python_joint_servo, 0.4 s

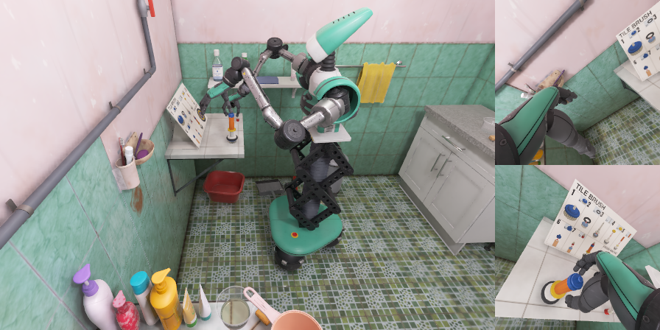R joints 120 47 -125 120 58 -67 98, 489 -159 1010, 1 2 -100, 96 -27 1, 50, tips 15 14 125, 24 79 125, 6 79 125, -10 40 63, -22 40 56. L joints 74 41 -39 103 53 -103 38, 538 204 1195, 0 0 -100, -100 0 0, 96, tips 15 12 123, 21 -106 124, 4 -106 125, -13 -107 122, -28 -104 102. Torso joints 316. Base. Camera 435 1240 1660, -2 -81 -59, -100 2 1
right.servo_j([2.090, 0.812, -2.181, 2.089, 1.017, -1.172, 1.710])
right.gripper.move(0.050)
right.move_thumb(0.015, 0.014, 0.125)
right.move_index(0.024, 0.079, 0.125)
right.move_middle(0.006, 0.079, 0.125)
right.move_ring(-0.010, 0.040, 0.063)
right.move_little(-0.022, 0.040, 0.056)
left.servo_j([1.293, 0.720, -0.673, 1.789, 0.924, -1.802, 0.666])
left.gripper.move(0.096)
left.move_thumb(0.015, 0.012, 0.123)
left.move_index(0.021, -0.106, 0.124)
left.move_middle(0.004, -0.106, 0.125)
left.move_ring(-0.013, -0.107, 0.122)
left.move_little(-0.028, -0.104, 0.102)
torso.move(0.316)
base.move(0.000, 0.000, 0.000)

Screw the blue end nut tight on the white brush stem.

right.servo_j([2.104, 1.026, -2.220, 2.030, 1.307, -0.667, 0.655])
right.move_thumb(0.016, 0.014, 0.125)
right.move_middle(0.007, 0.080, 0.125)
right.move_ring(-0.010, 0.040, 0.066)
right.move_little(-0.021, 0.039, 0.059)
left.servo_j([1.292, 0.720, -0.674, 1.788, 0.923, -1.800, 0.665])
